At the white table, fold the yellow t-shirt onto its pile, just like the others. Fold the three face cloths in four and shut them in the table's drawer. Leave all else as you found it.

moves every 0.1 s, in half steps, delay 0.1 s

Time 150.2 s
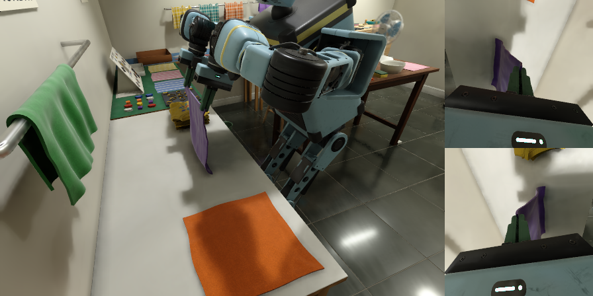C535 R458579474463592486586539531002e458534556 L479579417463592487413460469003e530537354

R447526479506500485500e494512482 L447526481506500485500
R445528481503500486500 L447528481505500487500
R447530481503500488500 L449530481505500489500e485512511
R449532481504500491500 L451532482504500491500
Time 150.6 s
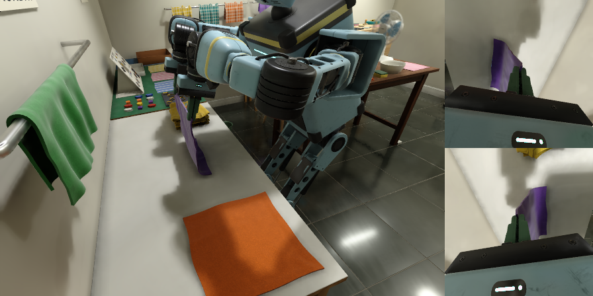C535 R447585470474596490590528533002e457537553 L468585413474596491410472468003e526541356

R451534482504500493500 L449534481504500493500
R451538480501500494500 L449538481504500493500
R449538481501500494500 L449538481503500495500
R452540484501500494500 L455538483501500494500
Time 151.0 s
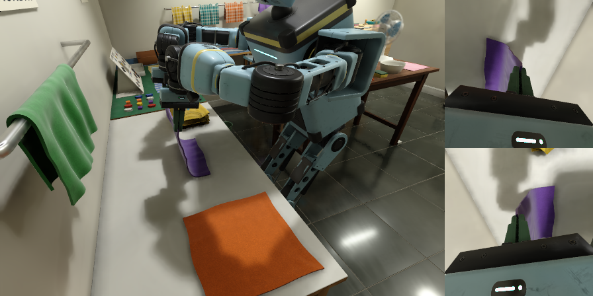C535 R436593466480598493592521533002e455542547 L457593409480598493408479467003e523545359

R458540486501500496500 L460540486501500496500
R472540489500500498500 L471540491500500498500
R481538491 L481540493
R493540496499500504500 L493540496499500504500
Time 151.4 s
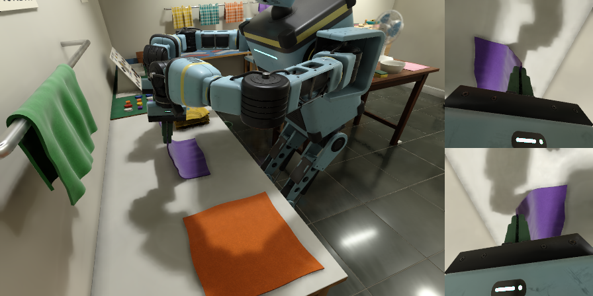C535 R427602464484598494593517534002e455547542 L448602406483598494407482467003e519549363

R500540500498500510500 L500542500498500510500e508514492
R503540503494500517500e502512519 L504540501494498517500
R505538503491500520500 L506536501493498521500
R508532502491500519500 L507532504493500519500
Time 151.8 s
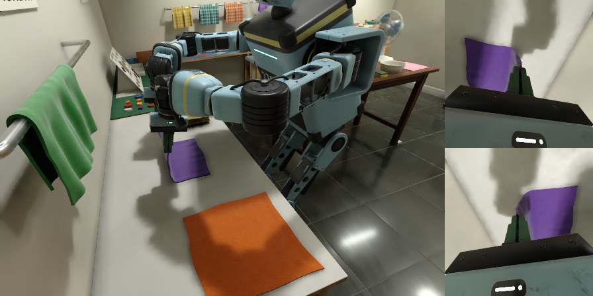C535 R427611463475596491590527533002e455551545 L447611406474596491410473467003e521554361

R510530502494500517500 L508530502494500517500
R509522504494500517500 L510522502494500517500
R513522505494500515500 L513522505494500515500
R515518508495500513500 L515518506494500515500
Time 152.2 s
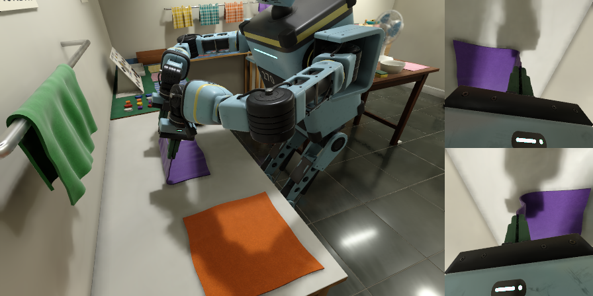C535 R428617464464592487587538532002e455554547 L449617407464592487413462469003e523557359

R517518506495500513500 L517518504495500513500
R517516506497500514500 L519516507495500513500
R519514507497500512500 L519512507495500511500
R520512509495500511500 L521512507495500511500
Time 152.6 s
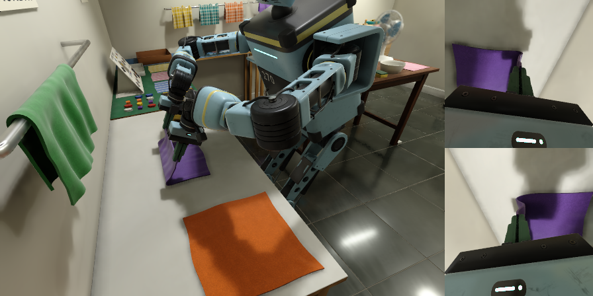C535 R432621465455588483582548530002e456557550 L453621408455588484417452471003e525560357

R520510509495500511500 L521510507495500511500
R521510507498500510500 L519508507496500509500
R519508507498502510500e500504502 L517506506498500510500
L511506505
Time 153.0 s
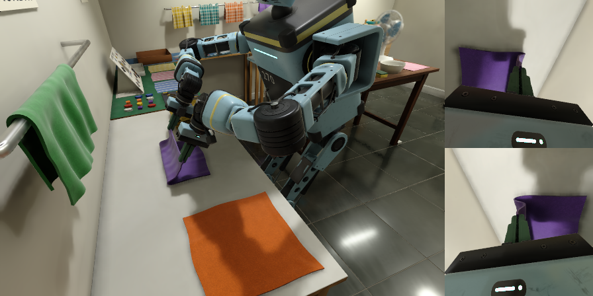C535 R437623467448583481578556529002e456560552 L457623410447583481422444472003e528563356

R504500501
hold
L500500500
hold
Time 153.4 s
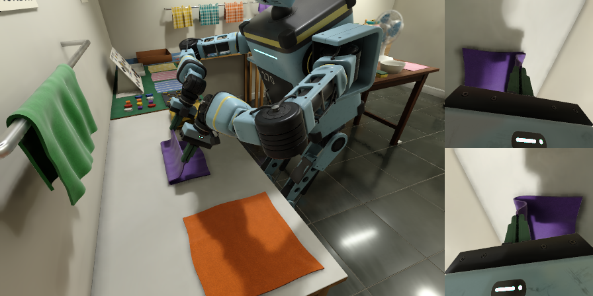C535 R438623467446582481577557528002e456560552 L458623410446582481423443472003e528563356

hold
hold
hold
hold
R506502501497498503500 L508504502497500503500
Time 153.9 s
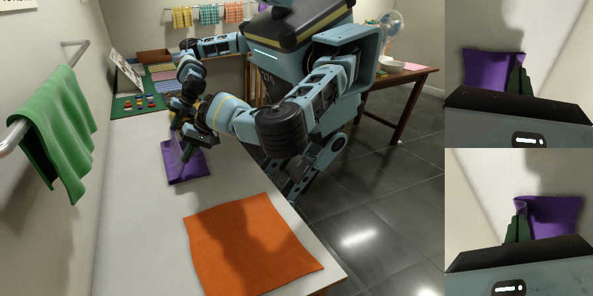C535 R438623467446582481577557528002e456560552 L459623410446582481423443472003e528563356

R513506505497498505500 L515508506496498507500
R519510509498500508500 L519510507496498507500
R519512507498500510500 L519510507496498507500
R523516506496500509500 L523514508496500507500e504510499
